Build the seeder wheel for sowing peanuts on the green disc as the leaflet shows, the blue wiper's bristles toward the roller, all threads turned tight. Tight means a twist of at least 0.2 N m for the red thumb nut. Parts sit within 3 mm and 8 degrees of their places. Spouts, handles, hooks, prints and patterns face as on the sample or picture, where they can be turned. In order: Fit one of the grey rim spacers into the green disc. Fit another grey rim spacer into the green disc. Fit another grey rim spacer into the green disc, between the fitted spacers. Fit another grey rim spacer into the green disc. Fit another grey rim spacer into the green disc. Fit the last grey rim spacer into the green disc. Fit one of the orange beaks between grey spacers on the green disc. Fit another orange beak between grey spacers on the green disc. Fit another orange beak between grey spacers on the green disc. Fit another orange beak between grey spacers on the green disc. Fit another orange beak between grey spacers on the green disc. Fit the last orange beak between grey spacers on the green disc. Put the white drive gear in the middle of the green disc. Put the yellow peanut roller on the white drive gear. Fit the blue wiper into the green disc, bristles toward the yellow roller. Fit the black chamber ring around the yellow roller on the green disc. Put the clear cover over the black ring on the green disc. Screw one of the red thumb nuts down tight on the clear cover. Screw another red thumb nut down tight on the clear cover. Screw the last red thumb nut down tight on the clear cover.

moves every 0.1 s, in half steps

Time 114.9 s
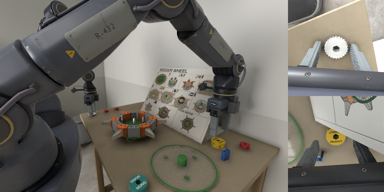C514 R566563357500600500585500553065e506470321 L422576438499600500488500599048e397444429

L499500498500500500460
L499500498500500500460
L499500498500500500490
L499500498502500499490
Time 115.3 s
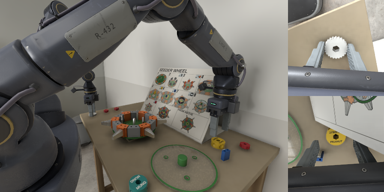C514 R566564357500600500585500553065e506470321 L422576438499600500488500599043e397444429

L497500499499500498490
hold
L498500501500500500500
hold
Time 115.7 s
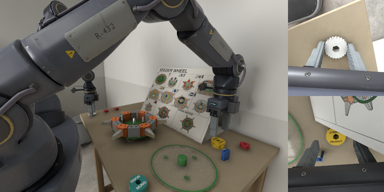C514 R566564357500600500585500553065e506470321 L422576438500600500488500599043e397444429

L499500498
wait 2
L499494498
L499488498
L504472494
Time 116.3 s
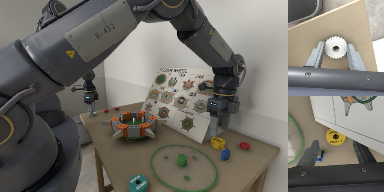C514 R566564357500600500585500553065e506470321 L422574437500600500488500599043e396443428

L515456487500496500500
L535442472500490500500
L555440455500486500500
L575442440500482500500
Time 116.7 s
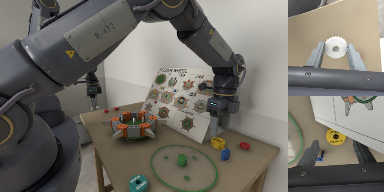C514 R566563357500600500585500553065e506470321 L431562430500600500481500598043e390439420

L591448429500478500500
L594466426500476500500
L596482425499476498500
L597492423499476498500
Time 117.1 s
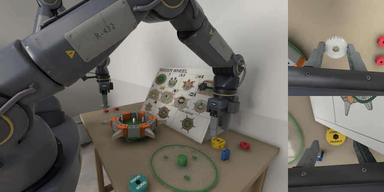C514 R566564357500600500585500553065e506470321 L452556414500600500464500593043e398438418

L597498423499476498500
L596500425499474498500
L598500425497474499500
L596500425497476499500e589522476
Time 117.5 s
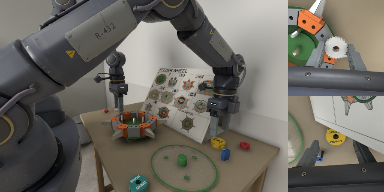C514 R567564357500600500585500553065e506470321 L472556398500600500448500585043e417441414

L591500429499478498500e583524471
L577502438500480500500e570522469
L558506452500484500500e556520472
L535508472499490498500
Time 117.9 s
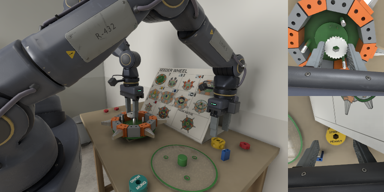C514 R567564357500600500585500553065e506470321 L487557385499600500437500577043e432445407

L517506488
L505502496
hold
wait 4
L496500501
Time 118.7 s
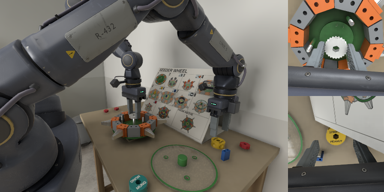C514 R567564357500600500585500553065e506470321 L489558385500600500436500577043e434446406

hold
hold
hold
L498502501
L498504501500498500500
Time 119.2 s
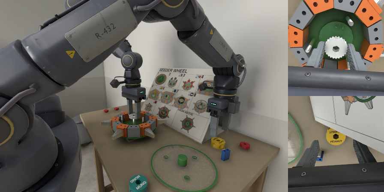C514 R567564357500600500585500553065e506470321 L488558385500600500436500577043e434446406

L498508501
L497512499
R497502499 L497514499
R497510499 L498512501
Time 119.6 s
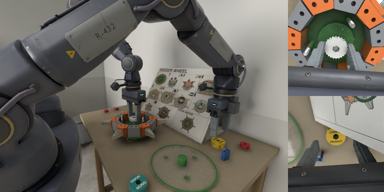C514 R567564357500600500585500553065e506470321 L488561385500600500435500576043e436447406

R497522499 L498516501
R497534499 L498520501
R498540501 L498522501
R498540501 L498524501
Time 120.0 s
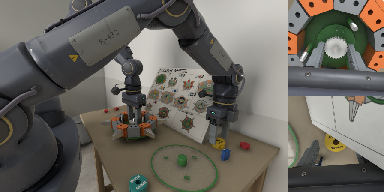C514 R567572357500600500585500553065e508473322 L489566385500600500435500576043e439449406

R498526501 L498518501
R497514499 L498512501
R497504499
hold
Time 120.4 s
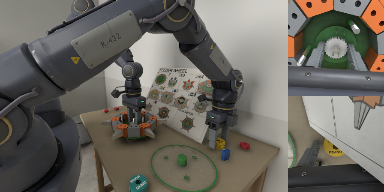C514 R566575357500600500585500553065e509475323 L489568385500600500435500576043e440450405

hold
R498498501500500500460
R498498501500500500460
R498498501500500500460
hold
R498498501500500500460
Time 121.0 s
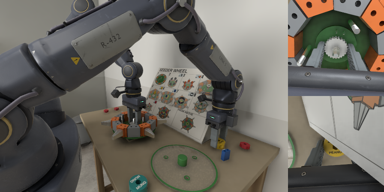C514 R567575357500600500585500553044e509475323 L489568385500600500435500576043e440450405

R498498501500500500490
R498498501500500500490
R497498499500500500490
hold
hold
hold
R498498501
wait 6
R496498501
hold
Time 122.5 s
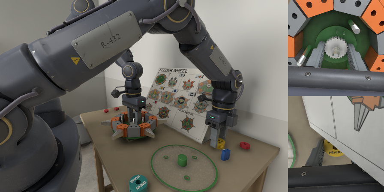C514 R566575357500600500585500553043e509475323 L489568385500600500435500576043e440450405

hold
hold
L498502501500500500510
L498502501500500500508
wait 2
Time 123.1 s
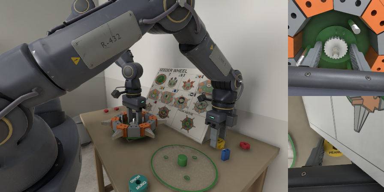C514 R566575357500600500585500553043e509475323 L489568385500600500435500576053e441450405

R497494499 L497494499
R497486499 L497484499
R496468489 L497464503500504500500
R491446473 L496440514500508500500
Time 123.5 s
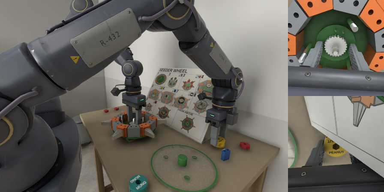C514 R566572356500600500585500553043e508473322 L489564385500600500436500577051e438449406

R480426456500498500500e477444453 L493426538500516500500
R464412440500494500500 L488426567500528500500
R431402449500482500500 L484442593501540497500
R385394476500464500500 L482466615501552497500
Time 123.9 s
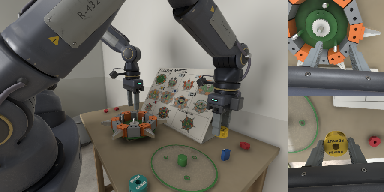C514 R558554346500600500582500558043e499457310 L487550398501600500452500588051e426444414

R348408517500444500500 L481486626501556497500
R336440551499428503500 L482496628503556495500
R344472571499420503500 L485502629502558493500
R362496580498416501500 L489504630502558493500
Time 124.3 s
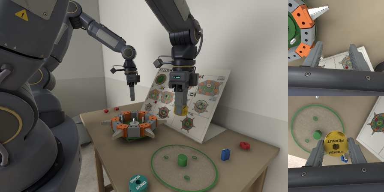C514 R526540355500600500545500589043e482443303 L484548426504600500492501600051e417446426

R379508583498416501500 L502516636499558492500
R388508584501414502500 L522534646499558492500
R394516582501416502500 L546552649499552492540
R400534576501422502500 L568560640499544492540
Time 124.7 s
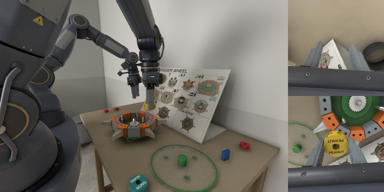C514 R502543373500600500484500599043e480443310 L489555456509600496532501595051e418457440

R417550562500434500500 L582552619500532494540
R439558545500450500500e518528557 L590534591501518497540
R460552527503468501500 L588516564502508499540
R485534511503488501500 L574502539502504499540
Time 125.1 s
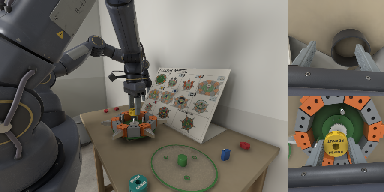C514 R489554384500600499448500585043e483448322 L507564477510599493547501588082e434480449

R494516502500496500500 L553496523501502497528
L530496509
R499500496 L513498502
hold
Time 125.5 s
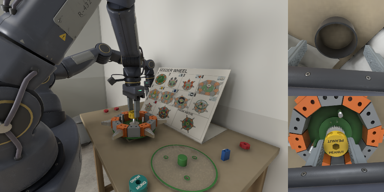C514 R488556385500600499446500584043e483449324 L515563481511599493548501588110e441488447

hold
L499498496
hold
hold
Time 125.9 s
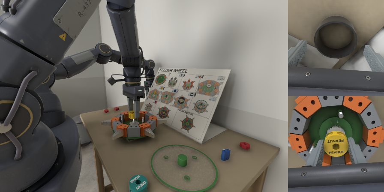C514 R488556385500600499446500584043e484449324 L515563481511599494548501588110e441488447

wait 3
L501496496
R501500496
hold
hold
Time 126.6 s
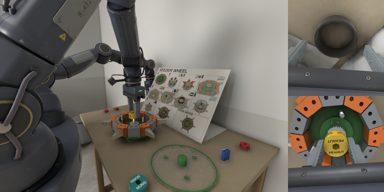C514 R489557384500600499446501584043e484449324 L515563481511599494548501588110e441488447

hold
R499502498
R500504500
R500508500
R499512498
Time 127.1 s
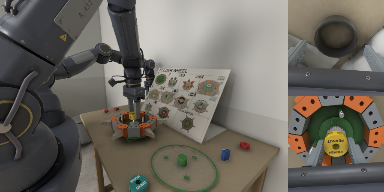C514 R489558385500600499446501584043e484449324 L515563481511599494548501588110e441488447

R499514496
R499514498 L499498496
R499514498
R499518498
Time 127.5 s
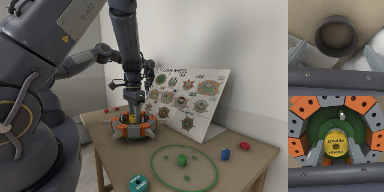C514 R489562385500600499446501584043e485450326 L515563481511599494548501588110e441488447

R499518498
R499514498
R499508498
hold
hold
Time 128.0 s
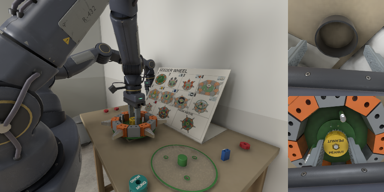C514 R489564385500600500446500584043e485452328 L515563481511599494548501588110e441487447

R499502498500500500510
R499502498500500500508
hold
hold
hold
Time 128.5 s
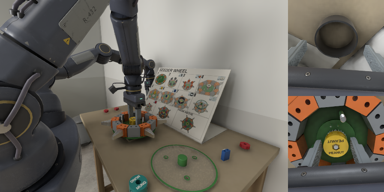C514 R489565385500600500446500584052e485452328 L515563481511599494548501588110e441488447

hold
hold
R499496496
R499490498
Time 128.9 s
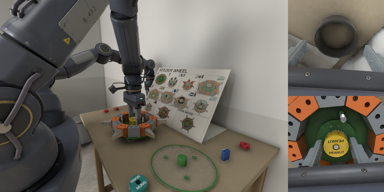C514 R489564385500600499446500584051e485452328 L515563481511599494548501588110e441488447

R497478499
R499464498
R503452495502498499500
R512448490500494500500
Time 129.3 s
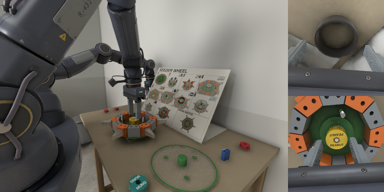C514 R489556384500600500445500584051e484449324 L515563481511599494548501588110e441488447

R533452479500484500500
R556458465500470500500
R580472449500456500500
R597484442500448500500
